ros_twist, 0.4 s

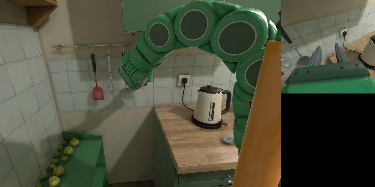R 618 220 314, 89 -43 -15, -44 -90 1, 44. Camera -212 335 513, 94 -7 -35, -8 -100 -3

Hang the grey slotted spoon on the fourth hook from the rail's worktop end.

twist: {linear: {x: -0.107, y: -0.202, z: -0.073}, angular: {x: 0.21, y: 0.32, z: -0.36}}
gripper: {position: 0.044}
